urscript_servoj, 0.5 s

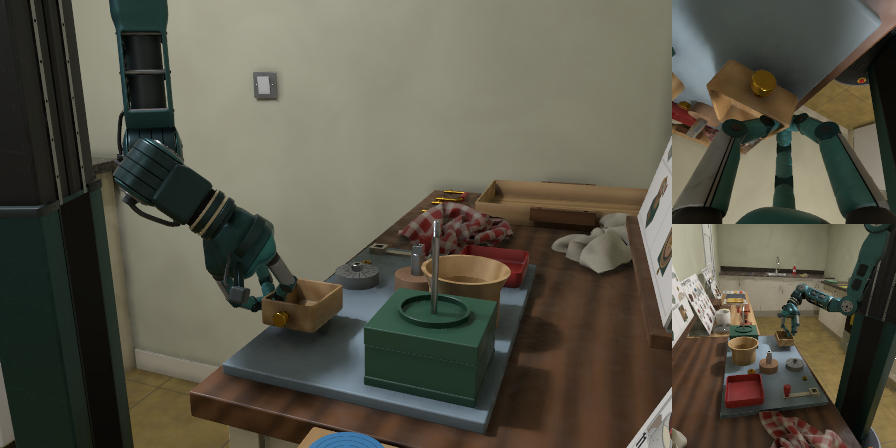R joints 72 2 99 50 -90 149, 295 -215 67, 24 49 -84, -91 41 -2, 0, tips 0 -12 153, 5 3 151, -6 3 151. Torso joints 825. Base. Camera 411 -966 380, -3 96 -27, 100 2 -2
servoj([1.2609, 0.0424, 1.7364, 0.8750, -1.5744, 2.6059])
rq_move(255)
set_thumb([0.000, -0.012, 0.153])
set_index([0.005, 0.003, 0.151])
set_middle([-0.006, 0.003, 0.151])
set_torso([0.825])
set_base([0.000, 0.000, 0.0000])

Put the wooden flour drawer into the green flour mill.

servoj([1.2382, -0.1083, 2.0246, 0.9262, -1.5496, 2.2132])
rq_move(198)
set_thumb([0.000, 0.018, 0.133])
set_index([-0.025, -0.014, 0.123])
set_middle([0.024, -0.014, 0.124])
set_base([0.000, 0.000, -0.0005])
